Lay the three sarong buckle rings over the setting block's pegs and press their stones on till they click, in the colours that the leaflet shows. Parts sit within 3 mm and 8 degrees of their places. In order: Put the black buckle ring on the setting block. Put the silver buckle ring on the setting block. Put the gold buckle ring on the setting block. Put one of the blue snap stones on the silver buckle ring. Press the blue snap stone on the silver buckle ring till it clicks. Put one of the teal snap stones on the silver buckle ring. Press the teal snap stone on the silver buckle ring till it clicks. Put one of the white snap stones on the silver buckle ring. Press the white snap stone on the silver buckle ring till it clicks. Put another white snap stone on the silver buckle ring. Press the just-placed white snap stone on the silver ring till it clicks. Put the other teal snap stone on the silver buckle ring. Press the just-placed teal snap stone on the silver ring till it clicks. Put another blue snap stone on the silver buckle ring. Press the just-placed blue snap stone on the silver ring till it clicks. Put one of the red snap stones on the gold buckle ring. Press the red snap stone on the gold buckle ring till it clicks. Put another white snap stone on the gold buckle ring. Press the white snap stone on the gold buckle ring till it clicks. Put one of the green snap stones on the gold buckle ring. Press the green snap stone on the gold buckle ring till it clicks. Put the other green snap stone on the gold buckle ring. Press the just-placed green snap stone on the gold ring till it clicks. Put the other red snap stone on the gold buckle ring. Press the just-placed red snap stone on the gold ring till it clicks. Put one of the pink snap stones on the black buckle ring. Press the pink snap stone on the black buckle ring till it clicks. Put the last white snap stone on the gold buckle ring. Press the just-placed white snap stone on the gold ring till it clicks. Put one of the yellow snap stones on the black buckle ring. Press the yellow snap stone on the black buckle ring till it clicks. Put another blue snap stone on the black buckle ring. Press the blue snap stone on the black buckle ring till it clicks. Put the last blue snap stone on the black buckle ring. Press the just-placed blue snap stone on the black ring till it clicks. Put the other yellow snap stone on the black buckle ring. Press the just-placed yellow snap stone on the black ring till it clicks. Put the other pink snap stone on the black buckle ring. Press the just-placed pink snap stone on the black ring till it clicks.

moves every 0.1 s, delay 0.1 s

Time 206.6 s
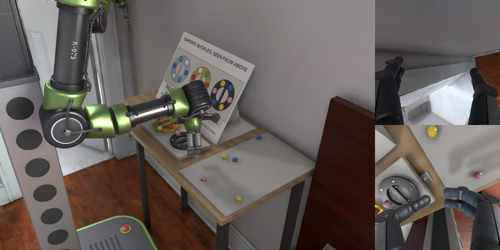C533 R508673478500600501514501401022t500479629i512519631m488519631e427613434 L424622704509566575516573434126t500575645i512426647m488426647e408602593

R544500439499501500500
R544500439499502500500
R544500439
R543501441
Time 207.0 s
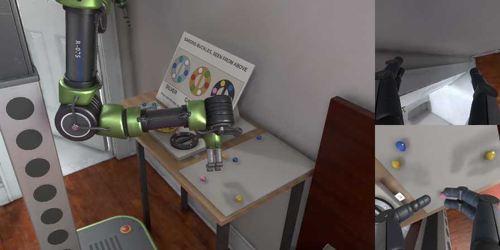C533 R520673461500600501512501401022t500479629i512519631m488519631e436616443 L424622704508566575516573434126t500575645i512426647m488426647e408602593

R540503444499501500500
R535507451
R528512460
R519515473
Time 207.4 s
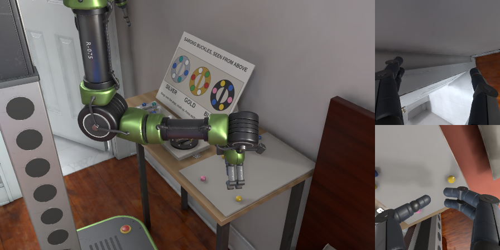C533 R532675445500600501511501401022t500479629i512519631m488519631e450617444 L424622704508566575516573434126t500575645i512426647m488426647e408602593

R510515485
R504512493
R501508497
R500505499
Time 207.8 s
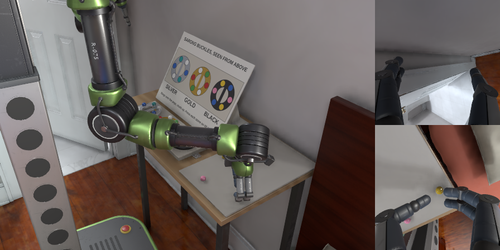C533 R535680441500600501511501401022t500479629i512519631m488519631e453617443 L424622704508566575516573434126t500575645i512426647m488426647e408602593

hold
hold
hold
R499505498
R499509498
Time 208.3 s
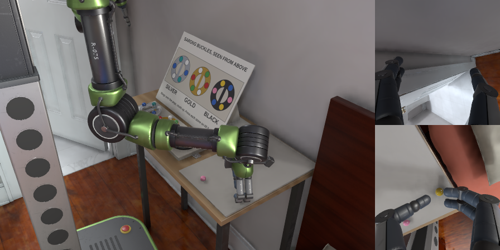C533 R535680441500600500511500401022t500479629i512519631m488519631e453617443 L424622704508566575516573434126t500575645i512426647m488426647e408602593

R499513498
R500513498t500504500i500496500m500496500
R500510498t500505500i500495500m500495500
R500508499t500505500i500495500m500495500
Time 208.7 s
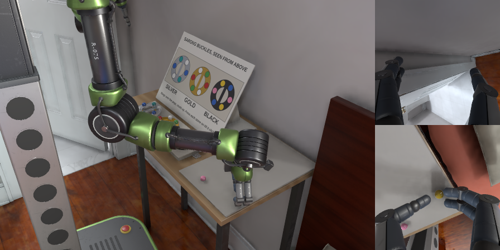C533 R535684441500600500511500401019t500481629i512517631m488517631e454617443 L424622704508566575516573434126t500575645i512426647m488426647e408602593

Rt500505500i500495500m500495500
Rt500505500i500495500m500495500
R500501499t500505500i500495500m500495500
Rt500501500i500499500m500499500
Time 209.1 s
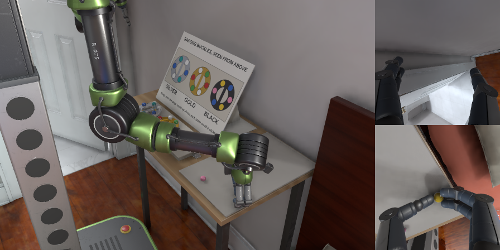C533 R535685441500600500511500401009t500486630i512512631m488512631e454617443 L424622704508566575516573434126t500575645i512426647m488426647e408602593

Rt500502498i500499498m500498498
Ri500499498
hold
hold
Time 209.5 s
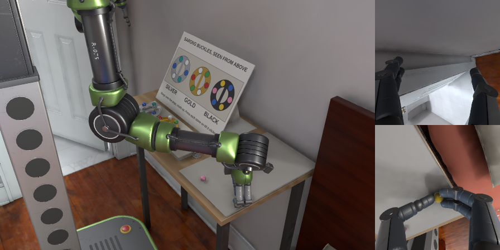C533 R535686441500600500511500401009t500486629i512512630m488512631e454617443 L424622704508566575516573434126t500575645i512426647m488426647e408602593

R499494499
R499487500
R497478505500498500500
R493471514500496500500
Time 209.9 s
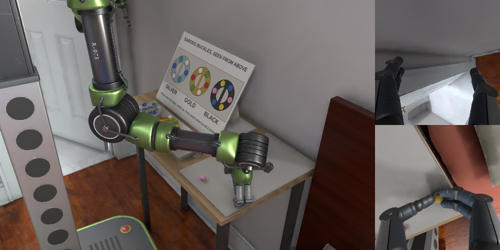C533 R535683441500600500511500401009t500486629i512512630m488512631e453617443 L424622704508566575516573434126t500575645i512426647m488426647e408602593

R486472528500492500500
R480475542500488500500
R475484553500485500500
R472491559500484500500
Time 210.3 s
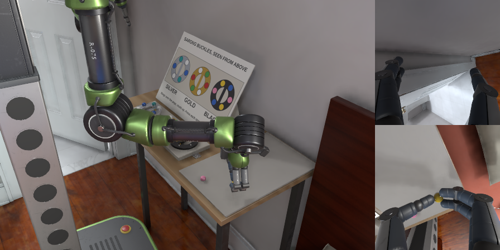C533 R531675451500600500521500402009t500486629i512512630m488512631e448617443 L424622704508566575516573434126t500575645i512426647m488426647e408602593

R471496562501483500500
R471499562501483500500
R471500562501482500500
R471500562501482500500
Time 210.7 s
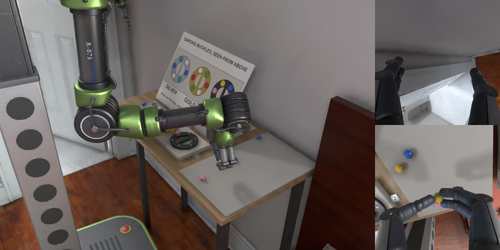C533 R521673471500600499539499408009t500486629i512512630m488512631e443617441 L424622704508566575516573434126t500575645i512426647m488426647e408602593

R471500563501482500500
R471500563502483501500
R471500563502483501500
R472500562502484501500
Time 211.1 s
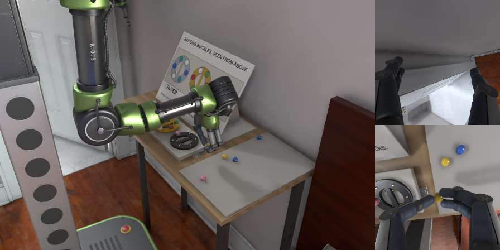C533 R512673492500600499556499417009t500486629i512512630m488512631e445617439 L424622704508566575516573434126t500575645i512426647m488426647e408602593

R474500557501486500500
R476500551501489500500
R480501543501493500500
R484502534
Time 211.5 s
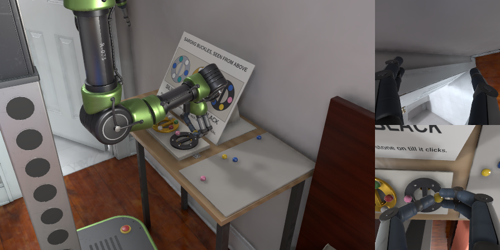C533 R503673510501600499568499427009t500486629i512512630m488512631e451617441 L424622704508566575516573434126t500575645i512426647m488426647e408602593

R490504522
R494506510
R498505503
R499504500
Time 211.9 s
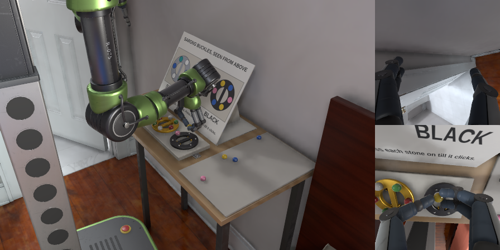C533 R500675518501600499570499428009t500486629i512512630m488512631e453617442 L424622704508566575516573434126t500575645i512426647m488426647e408602593

hold
R500501500
hold
R500500499
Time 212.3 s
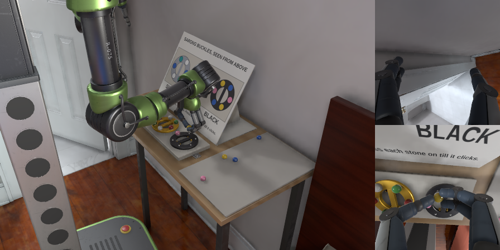C533 R500676518500600500570500428009t500486629i512512630m488512631e453617443 L424622704508566575516573434126t500575645i512426647m488426647e408602593

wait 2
R499504499
R498509499
R498512500
R498512499
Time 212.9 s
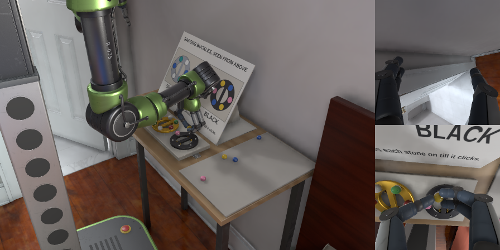C533 R500677518500600500570500428009t500486629i512512630m488512631e453617442 L424622704508566575516573434126t500575645i512426647m488426647e408602593

R499509499
R499506498
R500504498
Rt500501500i500499500
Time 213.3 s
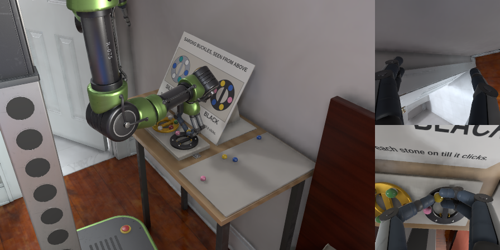C533 R500681518500600500570500428009t500486629i512512630m488512631e453617442 L424622704508566575516573434126t500575645i512426647m488426647e408602593

Ri500499500m500499500
Rt500499500i500501500m500501500
Rt500498500i500502500m500503500
Rt500497500i500503500
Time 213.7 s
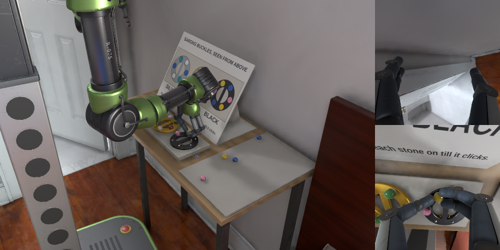C533 R500681518500600500570500428010t500485629i512512630m488513631e453617443 L424622704508566575516573434126t500575645i512426647m488426647e408602593

hold
R499499499t500499500i500502500m500502500
R500493498
R501488497i500501500
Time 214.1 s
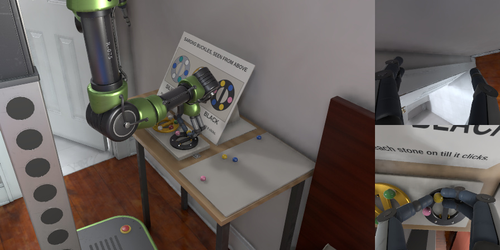C533 R500681518500600500570500428015t500483629i512515630m488516631e453617442 L424622704508566575516573434126t500575645i512426647m488426647e408602593

R505485493i500501500
R508488490
R508493490
R505499493
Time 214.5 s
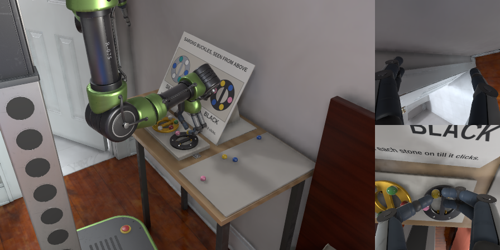C533 R501677516500600500570500428016t500483629i512516631m488516631e452617442 L424622704508566575516573434126t500575645i512426647m488426647e408602593

R502505496
R500509498
R500513499
R500514499
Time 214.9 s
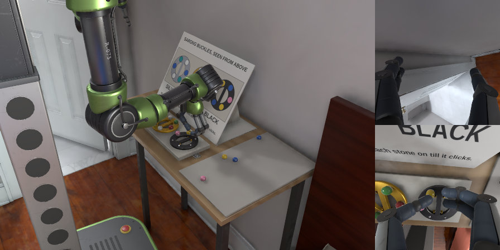C533 R502678515500600500570500428015t500484628i512516631m488516631e453617442 L424622704508566575516573434126t500575645i512426647m488426647e408602593

R500514498500500500500t500498502
Rt500497504
Rt500495506
Rt500493508
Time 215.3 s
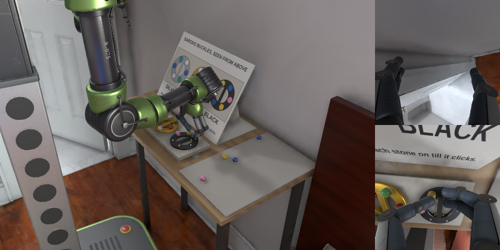C533 R502679516500600501570501429011t500488624i512516631m488516631e453617443 L424622704509566575516573434126t500575645i512426647m488426647e408602593

Rt500492509
R500509496t500490510
Rt500488510i500501500m500501500
R500506496t500484510i500503500m500503500
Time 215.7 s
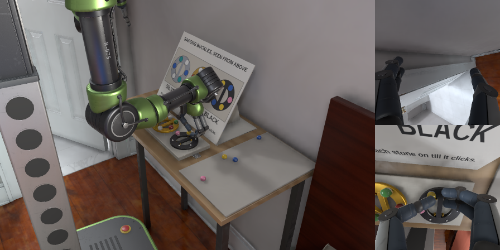C533 R502679515500600501570501429011t500488626i512516631m488516631e453617443 L424622704509566575516573434126t500575645i512426647m488426647e408602593

R500501496t500483510
R502495495t500481510
R504490493499501500500t500482509
R513487486499503500500t500484506
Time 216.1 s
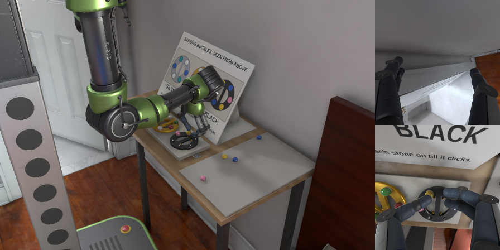C533 R503677514500600501570501428027t500475633i512519631m488519631e453617442 L424622704508566575516573434126t500575645i512426647m488426647e408602593

R523487477499505500500t500495501
R536488467500507499500t500508496
R544493461500509499500t500511494
R549497457500510500500t500509495
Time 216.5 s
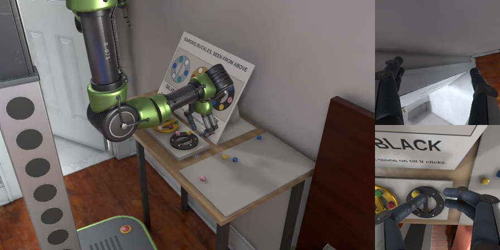C533 R513673506500600501565501424027t500475632i512519631m488519631e453617443 L424622704508566575516573434126t500575645i512426647m488426647e408602593

R550499456499510500500t500505497
R548501457499509500500
R544504460499508499500
R536509467499506499500
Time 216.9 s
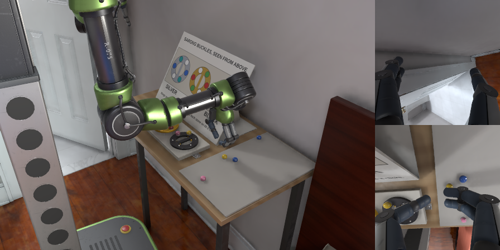C533 R529674492499600501556501417022t500480629i512519631m488519631e459617445 L424622704508566575516573434126t500575645i512426647m488426647e408602593

R528514474
R518516483
R509514491
R503510496500500500500
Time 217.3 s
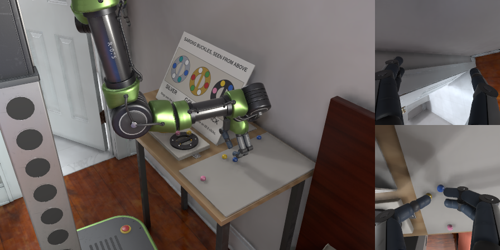C533 R537678486500600500554500416022t500480629i512519631m488519631e463617446 L424622704508566575516573434126t500575645i512426647m488426647e408602593

R501506499
R500504499
hold
hold
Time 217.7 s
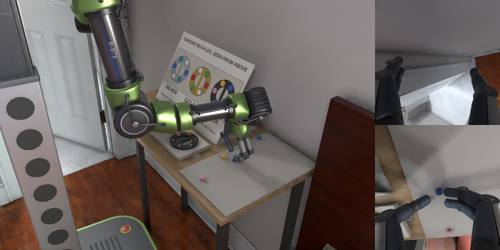C533 R537680485500600500554500416022t500480629i512519631m488519631e464617446 L424622704508566575516573434126t500575645i512426647m488426647e408602593

hold
R499504498
R499508498
R500512498
R500513498t500504500i500496500m500496500
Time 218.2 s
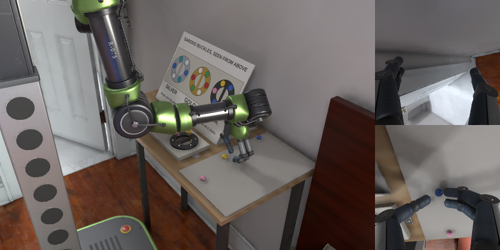C533 R537683485500600500554500416022t500480629i512519631m488519631e464617446 L424622704508566575516573434126t500575645i512426647m488426647e408602593

R500511499t500505500i500495500m500495500
R499508499t500505500i500495500m500495500
Rt500505500i500495500m500495500
R500502499t500505500i500495500m500495500
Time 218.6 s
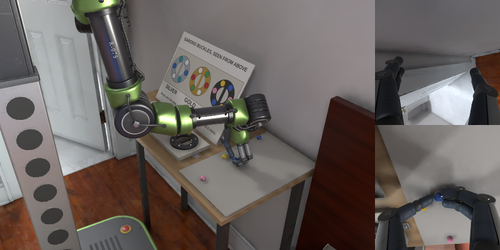C533 R537685485500600500554500416011t500485629i512514631m488514631e465617446 L424622704508566575516573434126t500575645i512426647m488426647e408602593

Rt500505500i500495500m500495500
Rt500501500i500499500m500499500
Rt500502498i500498498m500499498
Rm500499498
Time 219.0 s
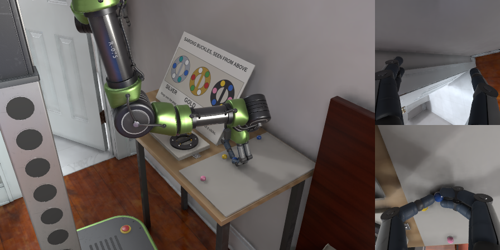C533 R537685485500600500554500416009t500486630i512513631m488512631e465616446 L424622704508566575516573434126t500575645i512426647m488426647e408602593

hold
Rt500502499
R499497499
R499490499
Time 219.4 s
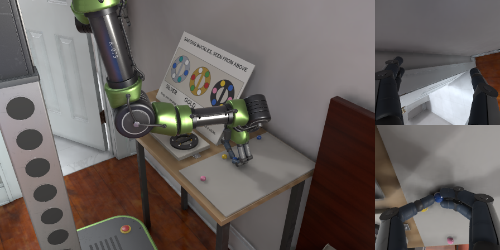C533 R537686485500600500554500416009t500487629i512512630m488512630e465617446 L424622704508566575516573434126t500575645i512426647m488426647e408602593

R495481501
R487472504500499500500
R473470510500497500500
R458473517500494500500
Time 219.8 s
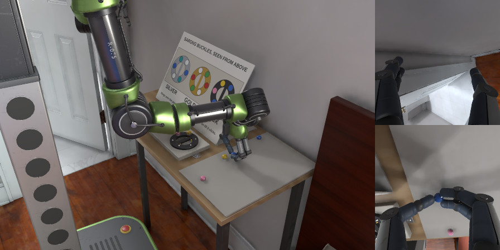C533 R534678487500600500554500416009t500487629i512512630m488512630e461617445 L424622704508566575516573434126t500575645i512426647m488426647e408602593

R444481523500493500500
R437489527501492500500
R434495528501491500500
R433498529501491501500
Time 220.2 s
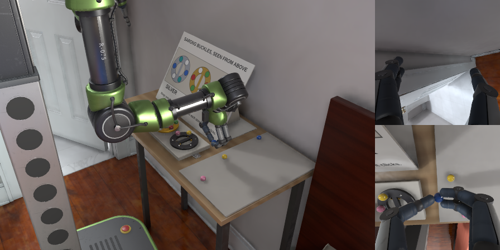C533 R515673495501600500562499421009t500487629i512512630m488512630e449617441 L424622704508566575516573434126t500575645i512426647m488426647e408602593

R435500528501491501500
R439500526501492501500
R447501522501494501500
R456502518
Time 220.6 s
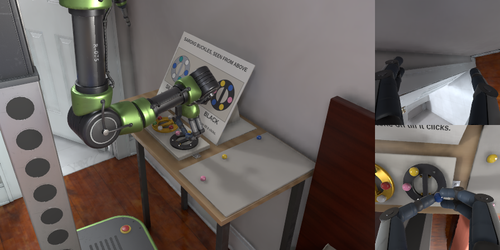C533 R494673504501600500569499427009t500487629i512512630m488512630e442616433 L424622704508566575516573434126t500575645i512426647m488426647e408602593

R468503513
R481505507
R491506503
R496506500
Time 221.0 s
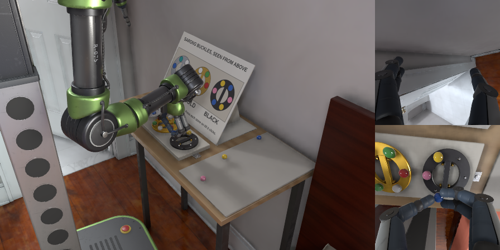C533 R486675508500600500570500428009t500487629i512512630m488512630e442616430 L424622704508566575516573434126t500575645i512426647m488426647e408602593

R499504500
R499502499
hold
hold
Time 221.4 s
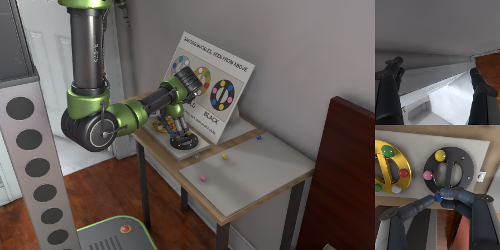C533 R486676508500600500569500428009t500487629i512512630m488512630e442616430 L424622704508566575516573434126t500575645i512426647m488426647e408602593

R499505500
R498509501
R498512501
R499511500
R500509499
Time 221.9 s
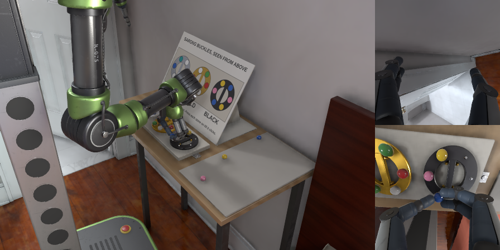C533 R485679508500600500570500428009t500487629i512512630m488512630e442616430 L424622704508566575516573434126t500575645i512426647m488426647e408602593

R500507499
hold
R500502499t500501500m500499500
Ri500499500
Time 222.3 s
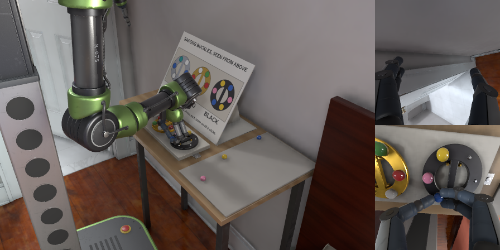C533 R486681508500600500569500428009t500487629i512512630m488512630e442616430 L424622704508566575516573434126t500575645i512426647m488426647e408602593

Rt500499500i500501500m500501500
Rt500498500i500503500m500502500
Rt500497500m500503500
hold
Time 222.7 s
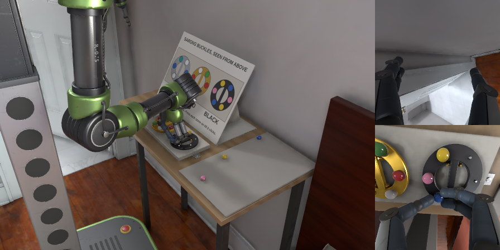C533 R486681508500600500569500428011t500485629i512514630m488513630e442616430 L424622704508566575516573434126t500575645i512426647m488426647e408602593

R500499499t500499500m500502500
R500493498i500501500
R501488497
R505485493
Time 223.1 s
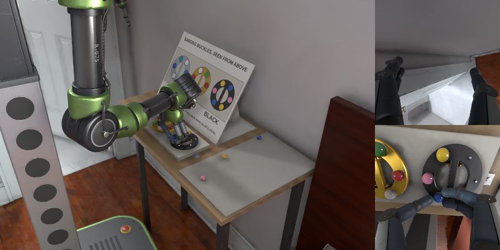C533 R486679508500600500569500428015t500484629i512516630m488515630e442616430 L424622704508566575516573434126t500575645i512426647m488426647e408602593

R508488489
R508493490t500499500
R505499493
R502505497
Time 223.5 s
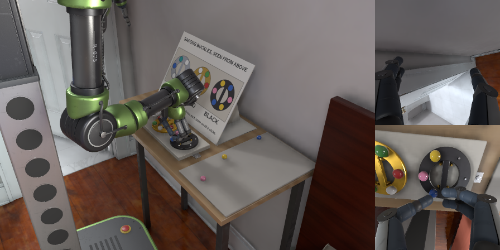C533 R488677506500600501569501428016t500483629i512516630m488516630e441616430 L424622704508566575516573434126t500575645i512426647m488426647e408602593

R500509498
R500513499
R500514498
R500514498t500499502
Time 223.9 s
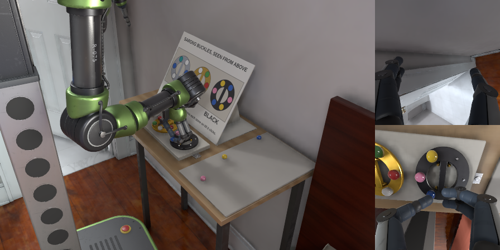C533 R488678506499600501570501428014t500485627i512516630m488516630e441616430 L424622704509566575516573434126t500575645i512426647m488426647e408601593

R500511497499500499500t500497504
Rt500496506
Rt500494507
Rt500492508
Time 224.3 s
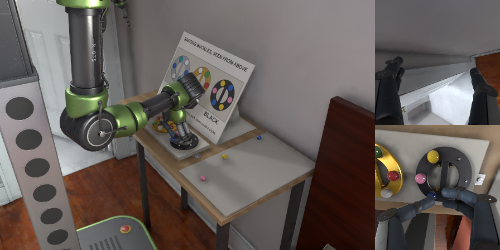C533 R488679506500600501570501428011t500488624i512516630m488516630e441616431 L424622704509566575516573434126t500575645i512426647m488426647e408602593

Rt500491509
Rt500490510
Rt500489511
Rt500487511
R500509497t500483511i500503500m500504500
